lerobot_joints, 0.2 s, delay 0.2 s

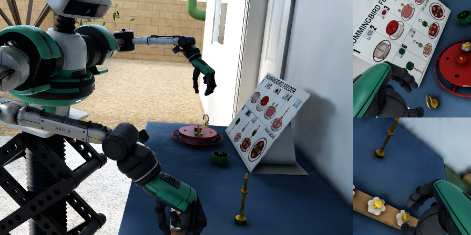R joints 78 75 -76 80 91 -41 -7, 596 -460 49, 7 3 -100, 98 17 7, 30, tips 15 24 124, 24 68 125, 6 69 125, -10 40 66, -21 39 60. L joints 71 97 -56 115 96 -57 -1, 464 384 165, 1 0 -100, -94 35 -1, 34, tips 15 -22 125, 23 -71 126, 6 -72 126, -10 -40 66, -21 -39 60. Torso joints 217. Base. Camera 729 -1071 463, -24 93 -27, 96 26 7
{"right_j1.pos": 77.7, "right_j2.pos": 74.6, "right_j3.pos": -76.1, "right_j4.pos": 79.8, "right_j5.pos": 91.4, "right_j6.pos": -41.4, "right_j7.pos": -7.4, "right_grip.pos": 31, "right_thumb_x.pos": 15.0, "right_thumb_y.pos": 23.6, "right_thumb_z.pos": 124.1, "right_index_x.pos": 23.7, "right_index_y.pos": 68.3, "right_index_z.pos": 125.4, "right_middle_x.pos": 6.1, "right_middle_y.pos": 68.6, "right_middle_z.pos": 125.1, "right_ring_x.pos": -10.0, "right_ring_y.pos": 40.1, "right_ring_z.pos": 66.2, "right_little_x.pos": -21.3, "right_little_y.pos": 39.1, "right_little_z.pos": 59.6, "left_j1.pos": 71.4, "left_j2.pos": 97.3, "left_j3.pos": -56.4, "left_j4.pos": 115.3, "left_j5.pos": 96.4, "left_j6.pos": -56.8, "left_j7.pos": -1.4, "left_grip.pos": 35, "left_thumb_x.pos": 15.1, "left_thumb_y.pos": -22.4, "left_thumb_z.pos": 124.7, "left_index_x.pos": 23.4, "left_index_y.pos": -71.1, "left_index_z.pos": 125.7, "left_middle_x.pos": 5.7, "left_middle_y.pos": -71.6, "left_middle_z.pos": 125.8, "left_ring_x.pos": -9.8, "left_ring_y.pos": -40.0, "left_ring_z.pos": 66.2, "left_little_x.pos": -21.1, "left_little_y.pos": -38.7, "left_little_z.pos": 59.8, "t1.pos": 216.8, "forward.pos": 0.0, "left.pos": 0.0, "turn_left.pos": 0.0}

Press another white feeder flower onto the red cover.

{"right_j1.pos": 76.7, "right_j2.pos": 74.4, "right_j3.pos": -76.3, "right_j4.pos": 79.6, "right_j5.pos": 91.4, "right_j6.pos": -40.3, "right_j7.pos": -7.5, "right_grip.pos": 18, "right_thumb_x.pos": 15.1, "right_thumb_y.pos": 28.7, "right_thumb_z.pos": 124.1, "right_index_x.pos": 23.6, "right_index_y.pos": 60.0, "right_index_z.pos": 125.4, "right_middle_x.pos": 6.1, "right_middle_y.pos": 60.3, "right_middle_z.pos": 125.1, "right_ring_x.pos": -10.1, "right_ring_y.pos": 40.3, "right_ring_z.pos": 65.4, "right_little_x.pos": -21.4, "right_little_y.pos": 39.5, "right_little_z.pos": 59.1, "left_j1.pos": 71.4, "left_j2.pos": 97.4, "left_j3.pos": -56.4, "left_j4.pos": 115.3, "left_j5.pos": 96.4, "left_j6.pos": -56.7, "left_j7.pos": -1.5, "left_grip.pos": 35, "left_thumb_x.pos": 15.0, "left_thumb_y.pos": -22.6, "left_thumb_z.pos": 124.7, "left_index_x.pos": 23.3, "left_index_y.pos": -71.1, "left_index_z.pos": 125.7, "left_middle_x.pos": 5.7, "left_middle_y.pos": -71.7, "left_middle_z.pos": 125.7, "left_ring_x.pos": -9.8, "left_ring_y.pos": -40.0, "left_ring_z.pos": 65.6, "left_little_x.pos": -20.9, "left_little_y.pos": -38.7, "left_little_z.pos": 59.8, "t1.pos": 216.7, "forward.pos": 0.1, "left.pos": -0.1, "turn_left.pos": 0.0}
